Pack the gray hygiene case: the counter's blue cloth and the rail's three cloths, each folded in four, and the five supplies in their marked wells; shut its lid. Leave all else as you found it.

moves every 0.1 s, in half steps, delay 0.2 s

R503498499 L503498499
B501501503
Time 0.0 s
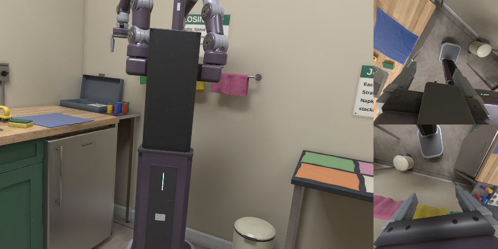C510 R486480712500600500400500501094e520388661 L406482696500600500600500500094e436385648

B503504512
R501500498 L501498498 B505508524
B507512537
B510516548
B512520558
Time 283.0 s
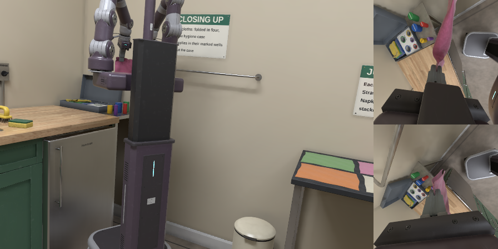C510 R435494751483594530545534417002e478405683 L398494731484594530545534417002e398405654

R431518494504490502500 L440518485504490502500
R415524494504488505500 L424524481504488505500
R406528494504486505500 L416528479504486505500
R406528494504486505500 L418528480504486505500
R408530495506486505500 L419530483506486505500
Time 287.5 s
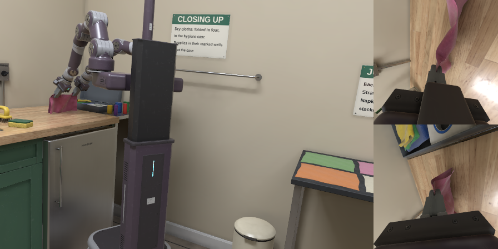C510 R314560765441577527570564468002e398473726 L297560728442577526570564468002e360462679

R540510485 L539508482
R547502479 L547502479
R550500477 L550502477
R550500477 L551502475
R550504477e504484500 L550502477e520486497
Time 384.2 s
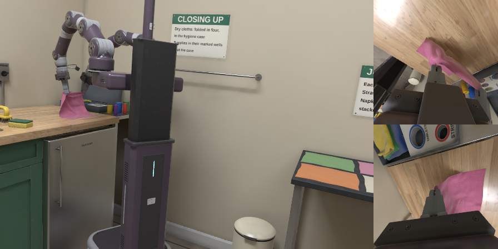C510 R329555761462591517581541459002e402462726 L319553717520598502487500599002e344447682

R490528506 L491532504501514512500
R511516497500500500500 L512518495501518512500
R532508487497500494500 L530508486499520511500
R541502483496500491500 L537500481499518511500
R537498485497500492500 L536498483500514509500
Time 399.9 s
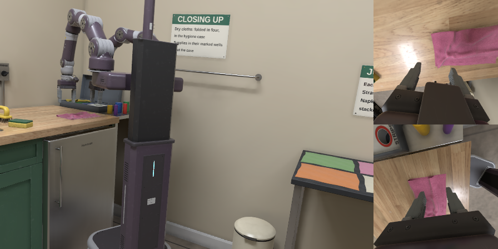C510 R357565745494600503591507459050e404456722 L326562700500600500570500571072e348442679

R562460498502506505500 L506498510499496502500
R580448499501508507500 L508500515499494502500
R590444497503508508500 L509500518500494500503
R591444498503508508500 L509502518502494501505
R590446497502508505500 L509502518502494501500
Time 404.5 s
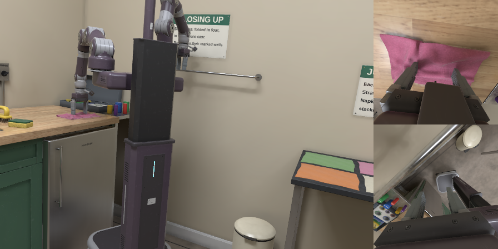C510 R493500746500600500562500421053e470404692 L336584728500600499547501588087e355466699

L500512500
L501508498
L501502498
hold
L501502498
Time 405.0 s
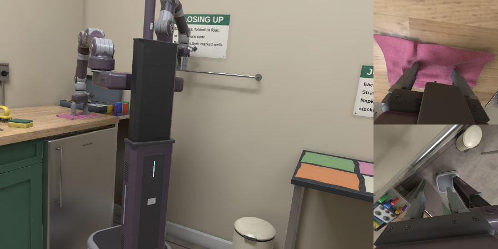C510 R493500746500600500562500421053e470404692 L336586729500600500547500588084e354469700

hold
hold
L501502498500500500500
hold
hold
L501504498
hold
hold
L501504498500500500494
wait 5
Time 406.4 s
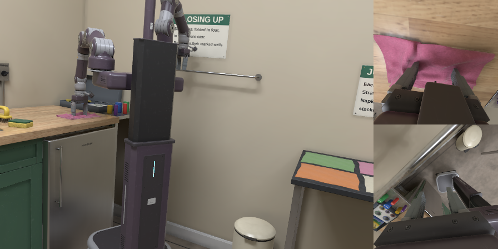C510 R493500746500600500562500421053e470404692 L336586729500600500548500588084e354469700

hold
hold
L502504496500500500493
hold
hold
hold
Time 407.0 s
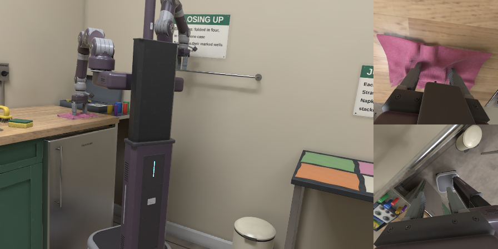C510 R493500746500600500562500421053e470404692 L336586729500600500548500588071e354469700

L502504496498500499493
hold
L500504496500500500500
hold
L502504496500500500493
hold
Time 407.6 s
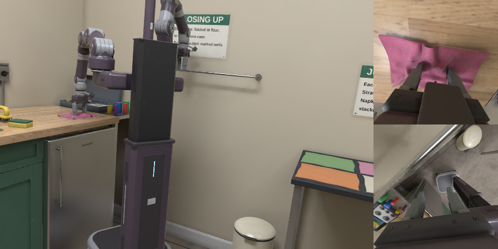C510 R493500746500600500562500421053e470404692 L336586729500600500548500588064e354469700

hold
hold
L501504498498500499493
hold
L499504497500500500500
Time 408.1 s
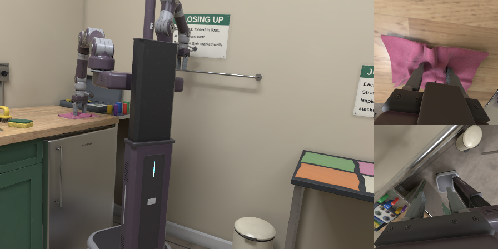C510 R493500746500600500562500421053e470404692 L336586729500600500548500588050e354469700

hold
L500504496500500500493
hold
hold
hold
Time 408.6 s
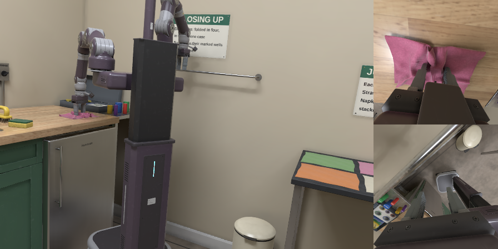C510 R493500746500600500562500421053e470404692 L336586729500600500548500588043e354469700

L502504496500498500493
hold
hold
hold
L501504498500500500493
hold
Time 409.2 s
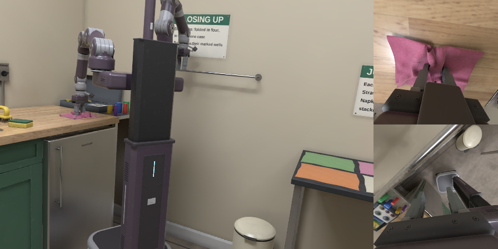C510 R493500746500600500562500421053e470404692 L336586729500600500548500588037e354469700

hold
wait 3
L500504496498500499492
hold
L501504498500500500500
hold
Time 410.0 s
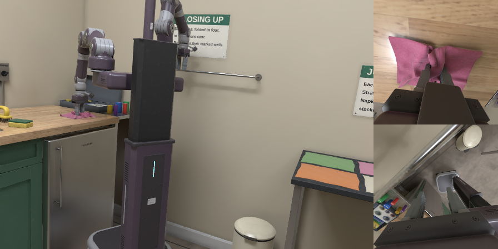C510 R493500746500600500562500421053e470404692 L336586729500600500548500588022e354469700

L500504496500500500492
hold
hold
hold
L501506498500500500494
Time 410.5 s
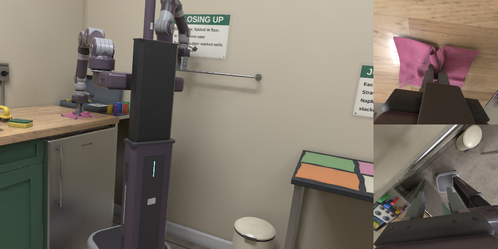C510 R493500746500600500562500421053e470404692 L336586729500600500548500588015e354469700

hold
hold
hold
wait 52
L500492496
L500478496
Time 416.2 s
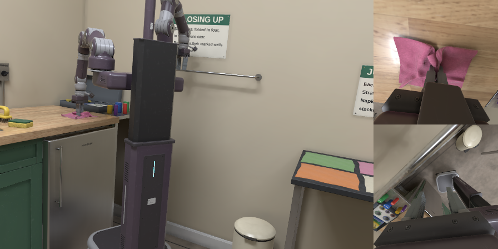C510 R493500746500600500562500421053e470404692 L336586729500600500548500588008e354469700

L498460499500500500495
L500448500
L501442498
L499442497
L497444501500506500500
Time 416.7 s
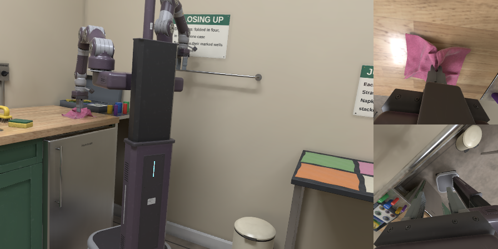C510 R493500746500600500562500421053e470404692 L336576729500600500548500588004e356460698

L496446503501514503500
L494446508500522504500
L492446511502528505500
L491448518502530505500
L491450522502528505500
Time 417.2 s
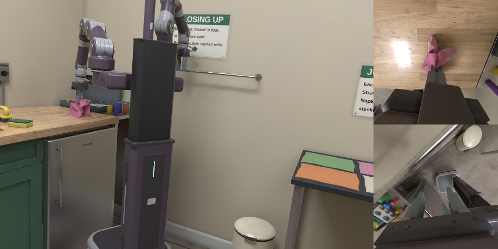C510 R493500746500600500562500421053e470404692 L334562731497600501560501580004e358449695

L492460520500522504500
L494470515501518503500
L497484505501510503500
hold
hold
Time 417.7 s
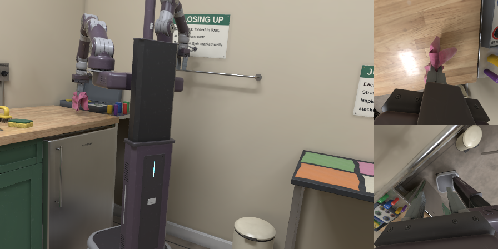C510 R493500746500600500562500421053e470404692 L333553735494600503573503568004e360445694

hold
hold
hold
hold
hold
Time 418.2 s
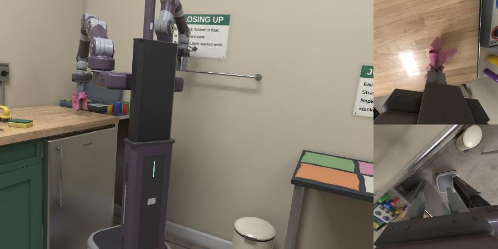C510 R493500746500600500562500421053e470404692 L333553735493600503573503568004e360445694

hold
hold
hold
L501500498
hold
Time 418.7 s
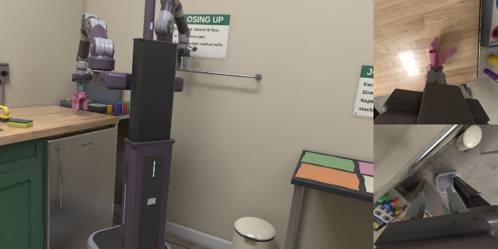C510 R493500746500600500562500421053e470404692 L333553735493600503573503568004e360445694

hold
hold
L497494501500506500500
L494490508501512503500
L488488514499520506500
L486486518500524509500
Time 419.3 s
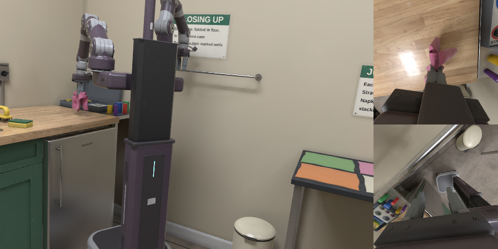C510 R493500746500600500562500421053e470404692 L332553736493600503575503566004e360445694

L485482519500526509500
L487482520500528509500
L485484519500528509500
L485484519500528509500
L486484522500528509500
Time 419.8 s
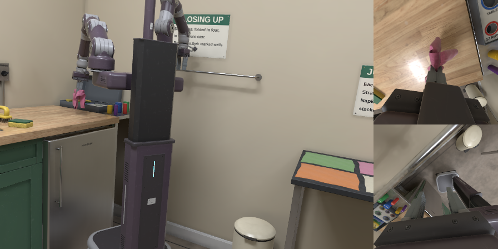C510 R493500746500600500562500421053e470404692 L329550741487599504587510548004e361445695

L487486520500526509500
L487488520498526508500
L487488520500528509500
L487488520500528509500
L487486520500526509500
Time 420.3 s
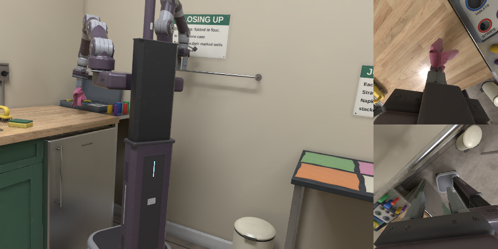C510 R493500746500600500562500421053e470404692 L325546747481598507595517525004e362446696

L487488520497526510500
L488490519498526512500
L488490519498524512500
L490490520497524514500
L489490521495526513500
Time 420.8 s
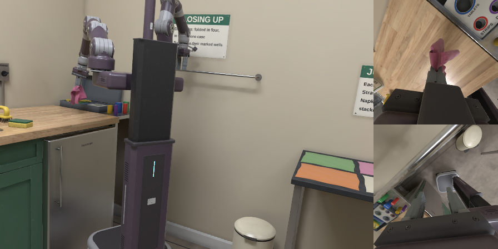C510 R493500746500600500562500421053e470404692 L321544753474596511597526502004e363447698

L489490521495526513500
L488490519498524512500
L488490519498524512500
L488492519497526514500
L490492520497524514500
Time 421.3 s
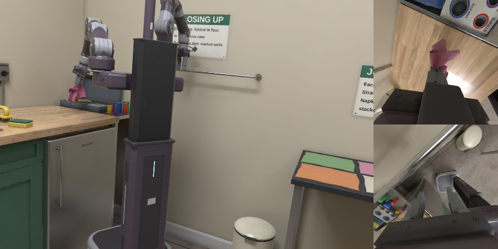C510 R493500746500600500562500421053e470404692 L318542759466593514591536480004e364449699

L492494516497520510500
L494496511498514508500
L498496504500508504500
L500496500
hold
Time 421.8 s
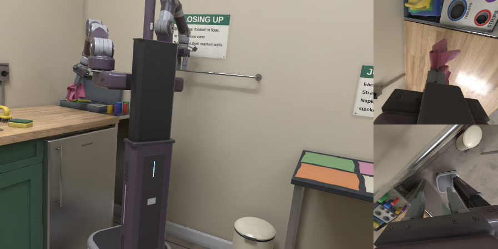C510 R493500746500600500562500421053e470404692 L316541763460590518582544463004e364451701

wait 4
L500498496
L497498494 B500500498
L490498488500498500500 B500500495
L487498482 B500499492
L484498478500496500500 B500499490
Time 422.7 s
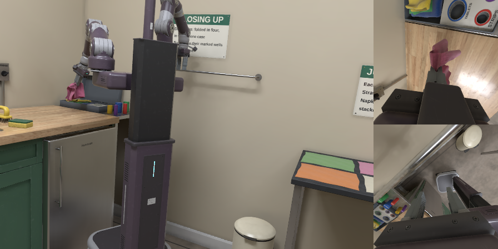C510 R494500746500600500561500421053e470404692 L316540763460590519582544463004e364450701

L480498474499494502500 B500499488
L476498472499494502500 B499499485
L472498467500494500500 B499499483
L470498462500492500500 B500499481
L468498458500492500500 B500499479
